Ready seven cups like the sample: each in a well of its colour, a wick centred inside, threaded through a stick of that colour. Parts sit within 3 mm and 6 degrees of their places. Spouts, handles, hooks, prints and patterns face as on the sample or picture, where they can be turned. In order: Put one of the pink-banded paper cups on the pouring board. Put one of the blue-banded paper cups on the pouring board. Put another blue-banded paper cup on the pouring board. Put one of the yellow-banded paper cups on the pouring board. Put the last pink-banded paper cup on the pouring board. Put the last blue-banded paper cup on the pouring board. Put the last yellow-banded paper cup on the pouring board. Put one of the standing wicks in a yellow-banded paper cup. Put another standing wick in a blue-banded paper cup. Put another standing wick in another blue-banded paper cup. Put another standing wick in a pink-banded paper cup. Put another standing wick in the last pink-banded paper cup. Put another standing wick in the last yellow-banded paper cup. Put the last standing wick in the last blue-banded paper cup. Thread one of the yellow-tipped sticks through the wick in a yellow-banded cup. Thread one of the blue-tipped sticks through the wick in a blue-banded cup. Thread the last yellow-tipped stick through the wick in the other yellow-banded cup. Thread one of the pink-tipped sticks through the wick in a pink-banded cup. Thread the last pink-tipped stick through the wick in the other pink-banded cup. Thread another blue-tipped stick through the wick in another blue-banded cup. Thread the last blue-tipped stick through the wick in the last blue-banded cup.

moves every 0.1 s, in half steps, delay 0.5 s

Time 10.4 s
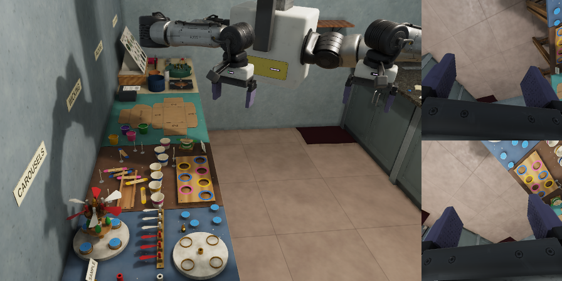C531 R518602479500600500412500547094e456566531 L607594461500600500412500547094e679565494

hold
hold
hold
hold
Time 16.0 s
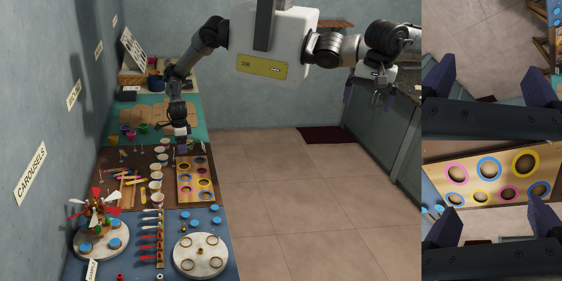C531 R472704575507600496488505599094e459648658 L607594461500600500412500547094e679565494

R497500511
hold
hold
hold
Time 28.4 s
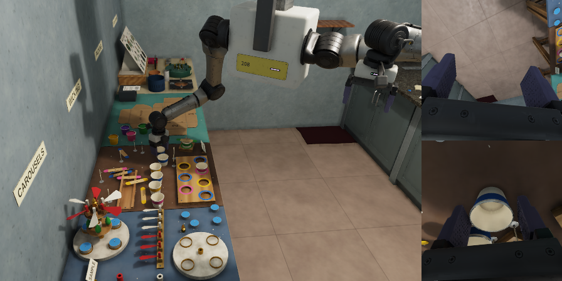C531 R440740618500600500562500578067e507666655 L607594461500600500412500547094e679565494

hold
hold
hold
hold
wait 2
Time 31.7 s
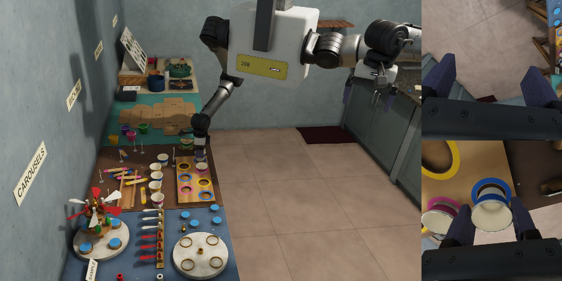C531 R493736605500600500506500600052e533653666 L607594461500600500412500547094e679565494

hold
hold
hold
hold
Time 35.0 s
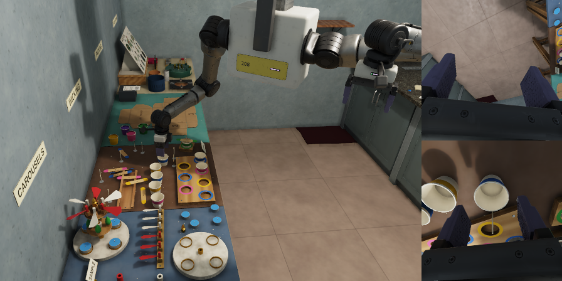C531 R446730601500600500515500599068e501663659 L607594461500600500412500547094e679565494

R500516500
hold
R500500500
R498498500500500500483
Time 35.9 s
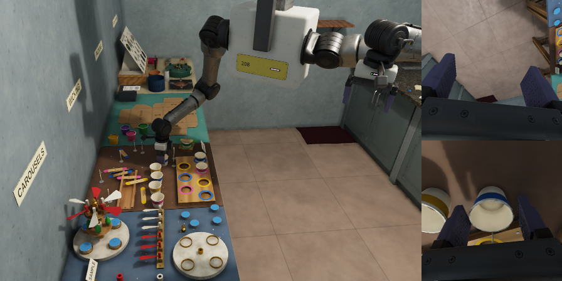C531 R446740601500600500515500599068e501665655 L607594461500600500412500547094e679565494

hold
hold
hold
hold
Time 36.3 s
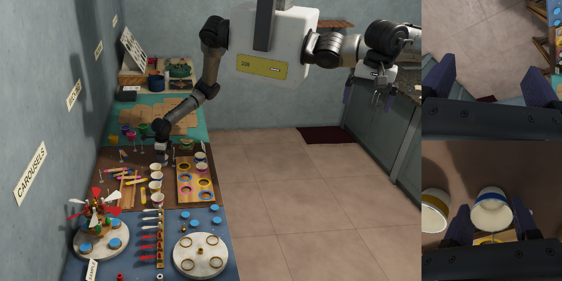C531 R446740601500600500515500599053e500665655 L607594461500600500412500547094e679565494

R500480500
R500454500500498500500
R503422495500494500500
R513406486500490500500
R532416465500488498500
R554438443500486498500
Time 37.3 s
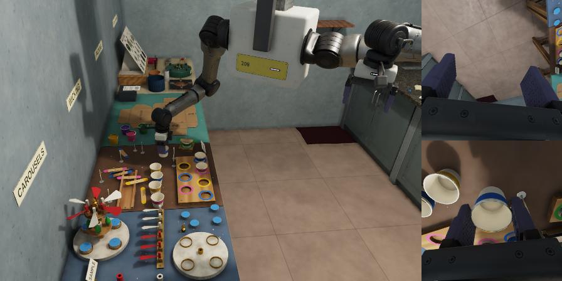C531 R449722598500600500509500600051e501662660 L607594461500600500412500547094e679565494

R570542426500488498500
R555562441500486500500
R532564465500488500500
R513552486
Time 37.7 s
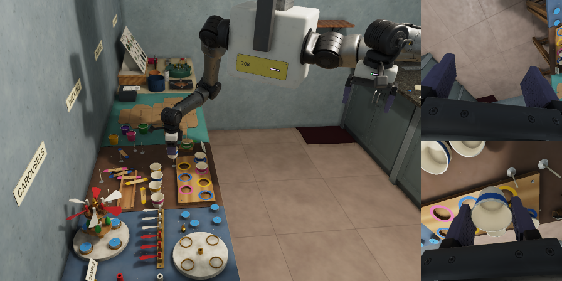C531 R466719579500600500498500600051e504667653 L607594461500600500412500547094e679565494

R502530500500498500500
R500512502
hold
hold
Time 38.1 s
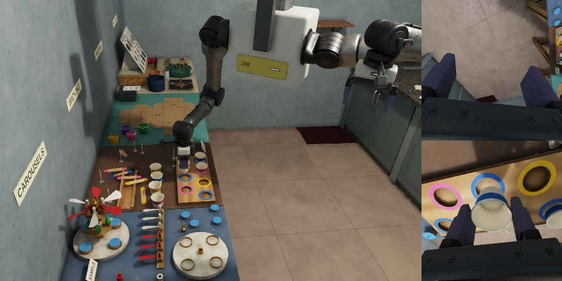C531 R476729569500600500490500599051e507671644 L607594461500600500412500547094e679565494

hold
hold
R498514499
R498526499
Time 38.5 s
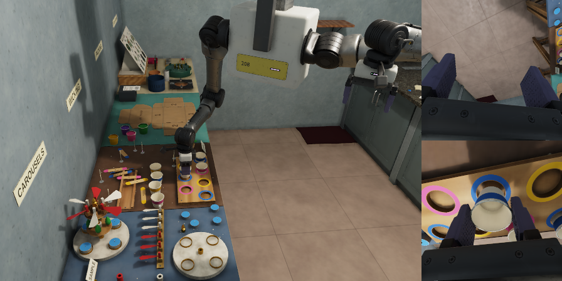C531 R476733569500600500489500599051e508671643 L607594461500600500412500547094e679565494

R500528498
R500522500500500500512
R500514500
hold
hold
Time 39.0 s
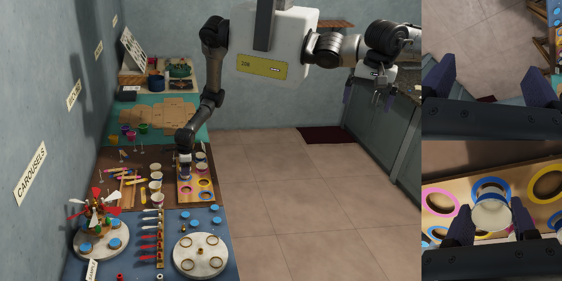C531 R476736569500600500489500599051e507672642 L607594461500600500412500547094e679565494

hold
hold
hold
hold
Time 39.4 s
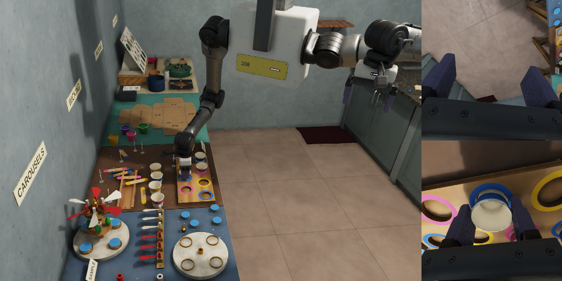C531 R476739569500600500489500599060e507672641 L607594461500600500412500547094e679565494

R500480500500498500504
R500462500500496500500
R495454497500484500500
R488454493500470500500
R475458484500462500500
R465466476500462500500e430498491
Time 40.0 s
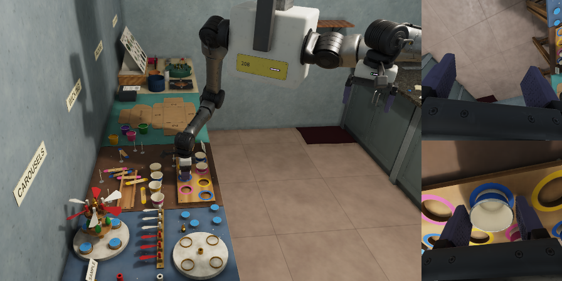C531 R476739569500600500489500599063e507672641 L607594461500600500412500547094e679565494

R452474465500462500500
R440480458500460498500
R425488449500462498500
R417496443500462500500
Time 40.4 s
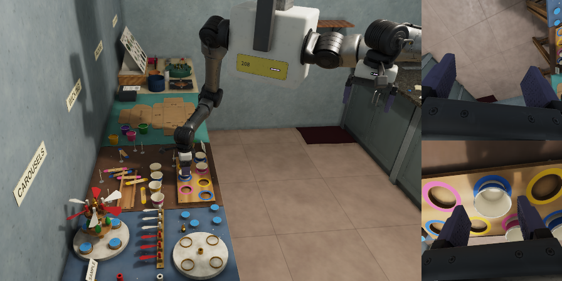C531 R474729568500600500474500597067e501671643 L607594461500600500412500547094e679565494

R419502442500462500500
R425506449500462500500
R443512461500464500500
R460514473500466500500
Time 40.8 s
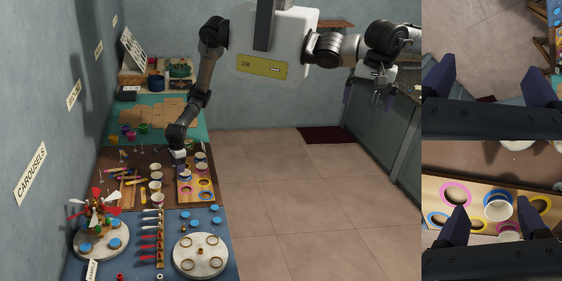C531 R464724560500600500448500585067e484671637 L607594461500600500412500547094e679565494

R482520486500474500500
R493522496500484500500
R500516500
R500504500498498500500
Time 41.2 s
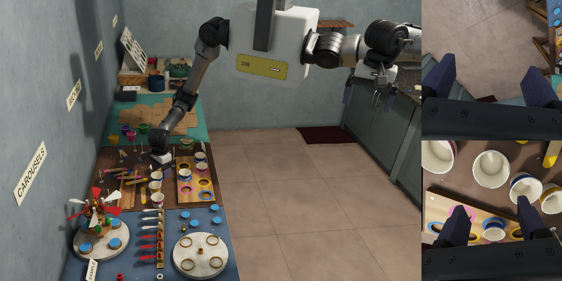C531 R447725549500600500427500568067e470669625 L607594461500600500412500547094e679565494

R500500500
R500500502500500500500
R500502502
R502512500
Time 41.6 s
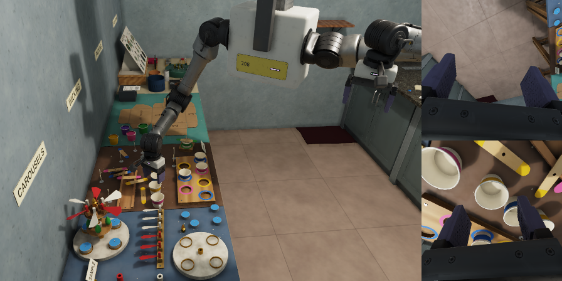C531 R444729546501600501417500555067e467668623 L607594461500600500412500547094e679565494

R502524500
R502538500
R500546500
R500540500
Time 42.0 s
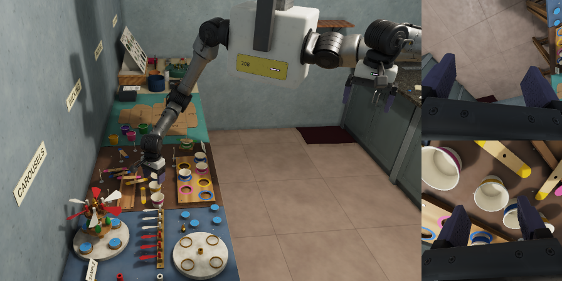C531 R444729546500600500417500555067e467668623 L607594461500600500412500547094e679565494

R500528500
R500516500
hold
hold
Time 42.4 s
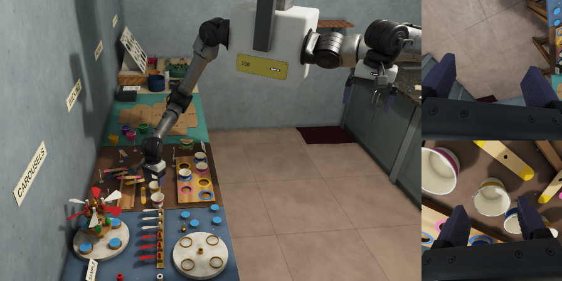C531 R444735546501600500417500555067e468669621 L607594461500600500412500547094e679565494

R500498500500500500484
hold
hold
hold
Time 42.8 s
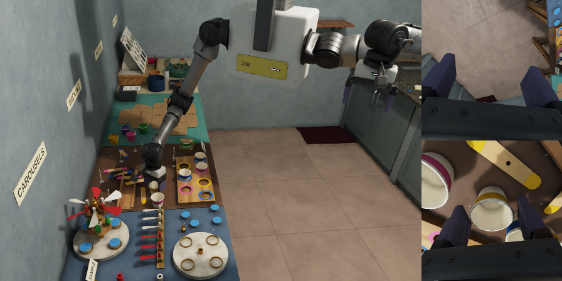C531 R444740546500600500417500555067e469670620 L607594461500600500412500547094e679565494

hold
hold
hold
hold
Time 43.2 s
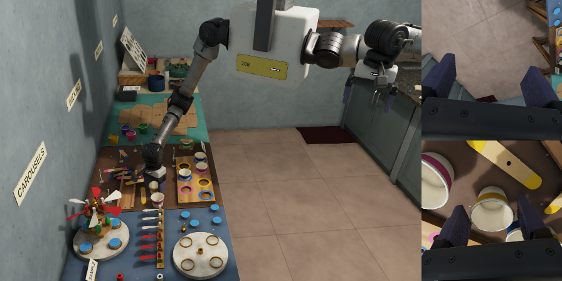C531 R444740546500600500417500555067e469670620 L607594461500600500412500547094e679565494

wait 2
R500484500
R500462502500504500500
R504434509500512500500
R513420519500520500500
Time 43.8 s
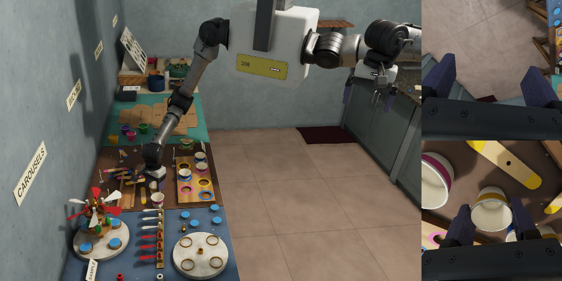C531 R444740546500600500417500555052e469670620 L607594461500600500412500547094e679565494

R530434544500526500500
R544460567500530500500
R557484585502530500500
R560496588502528500500
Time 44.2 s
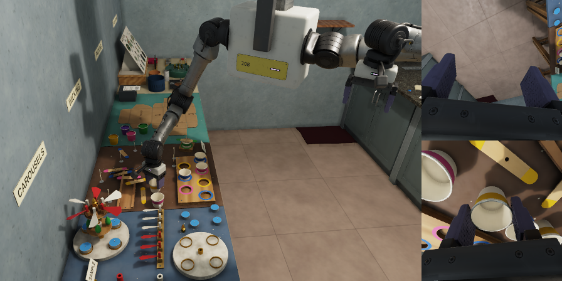C531 R444733547500600500419500558052e468669623 L607594461500600500412500547094e679565494

R560500590500524500500
R558502590500522500500
R558506590500522500500
R557514585500522500500
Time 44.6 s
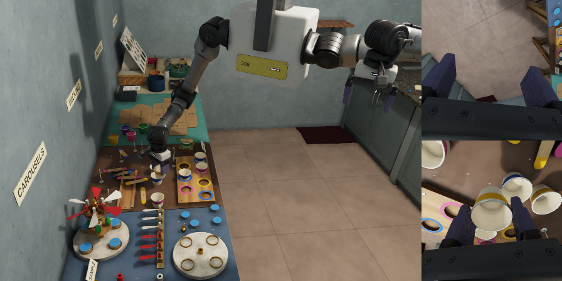C531 R452723559500600500432500573052e475668637 L607594461500600500412500547094e679565494

R552528575500526500500
R541540564500528500500
R526544539502522500500
R510536516500512500500
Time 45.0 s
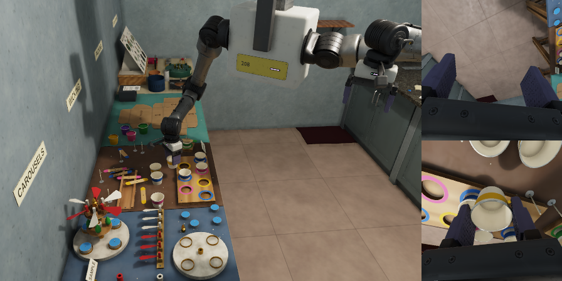C531 R464723578500600500445500584052e488664655 L607594461500600500412500547094e679565494

R500522500500506500500
hold
hold
hold
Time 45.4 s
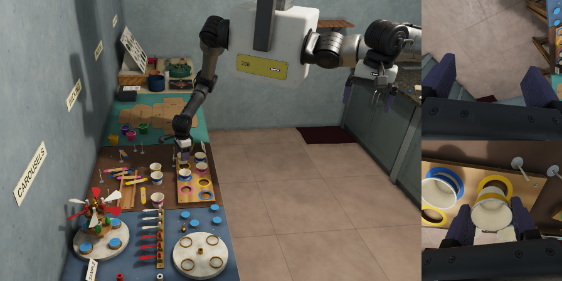C531 R473730591500600500461500592052e500660664 L607594461500600500412500547094e679565494

R500514500
R500526500
R502528500
R500522500500500500512
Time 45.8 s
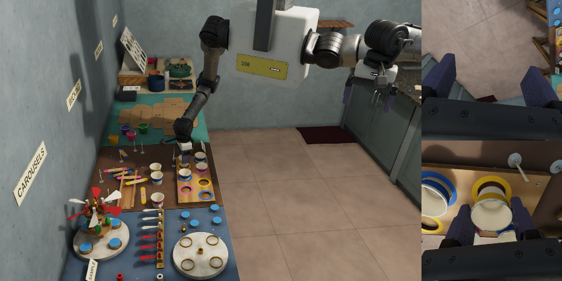C531 R473733591500600500463500593052e502660663 L607594461500600500412500547094e679565494

R500514500
hold
hold
R500500500
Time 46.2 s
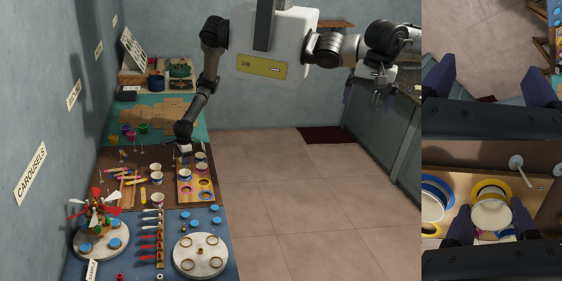C531 R473737591500600500463500593052e502661662 L607594461500600500412500547094e679565494

hold
hold
hold
R500478500500498500504
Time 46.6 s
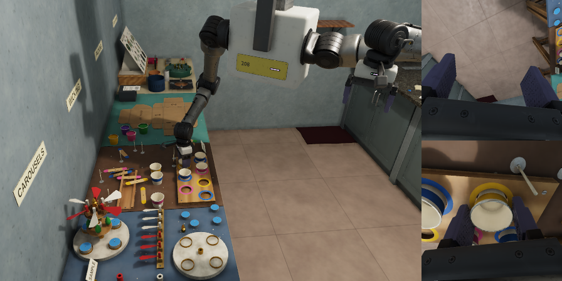C531 R473739591500600500463500593064e502662661 L607594461500600500412500547094e679565494

R499456494500494500500
R489438472500484500500
R477434444500472500500
R466450414500470500500
R462472398500474500500
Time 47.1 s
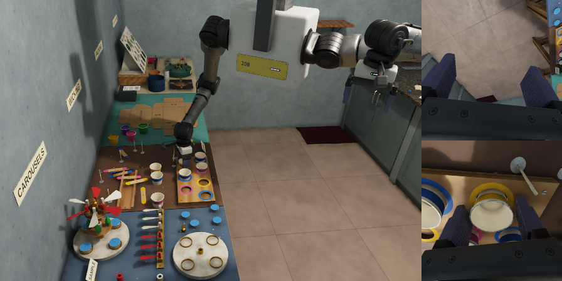C531 R473737591500600500463500593064e502661661 L607594461500600500412500547094e679565494

R460490391500476500500
R460496391500476500500
R457498389500476500500
R459500389500476500500
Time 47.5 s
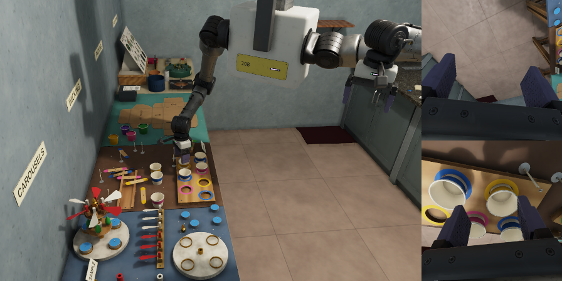C531 R469725581500600500448500586068e493663657 L607594461500600500412500547094e679565494

R459500389500478500500
R460502391500480500500
R459508395498478500500
R463514404498476500500
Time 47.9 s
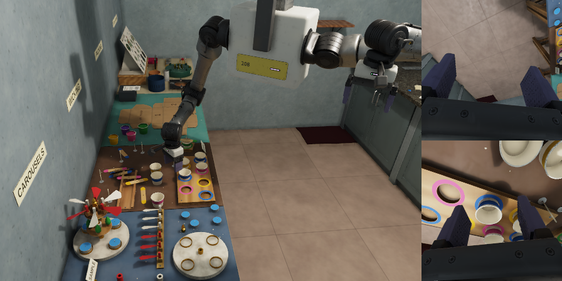C531 R461724558500600500434500575068e481670636 L607594461500600500412500547094e679565494

R477522436500480500500
R490524469500486500500
R499520496
hold
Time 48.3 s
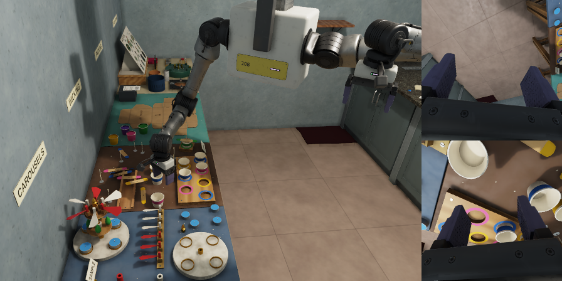C531 R452725535500600501423500564068e472672614 L607594461500600500412500547094e679565494

hold
hold
R500512500
R500524500
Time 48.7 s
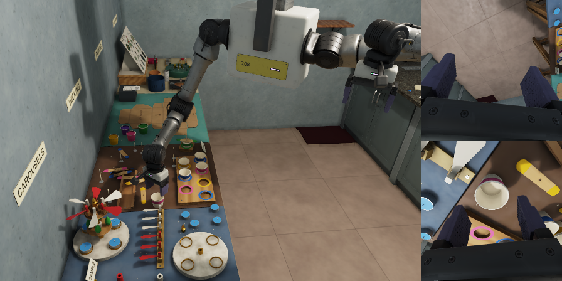C531 R449729526500600501417500555068e469671604 L607594461500600500412500547094e679565494

R500538500
R500544500
R500540500
R500530500
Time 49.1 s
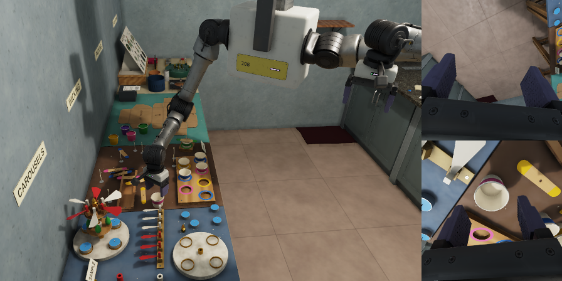C531 R449730526500600500417500555068e470671604 L607594461500600500412500547094e679565494

R500516500
hold
hold
R500500500500498500483
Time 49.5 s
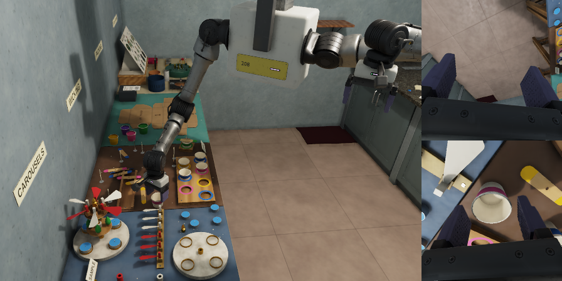C531 R449738526500600500417500555068e471671602 L607594461500600500412500547094e679565494

hold
hold
hold
hold
hold
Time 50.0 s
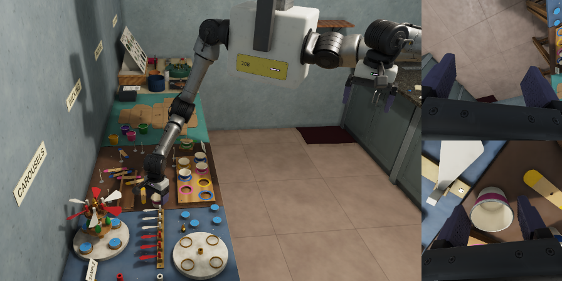C531 R449740526500600500416500555068e471671601 L607594461500600500412500547094e679565494

hold
hold
hold
hold
